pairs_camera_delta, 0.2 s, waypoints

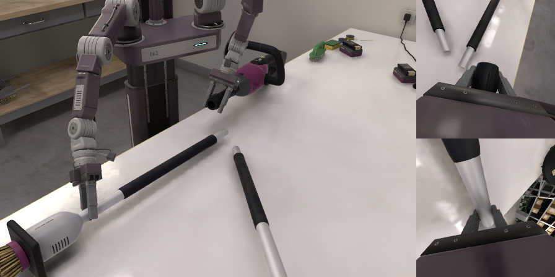R -341 223 1150, 15 96 -23, 61 -27 -74, 33. L 19 -125 1584, -38 92 7, -86 -38 34, 56. Camera 1704, 1 -84 -54

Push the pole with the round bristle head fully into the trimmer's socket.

R: position x=-7 y=-15 z=-27 rotation rx=-1.5 ry=-0.1 rz=+0.9 grip=-33 | L: position x=+1 y=-2 z=+1 rotation rx=+0.4 ry=-0.3 rz=-0.4 grip=-10
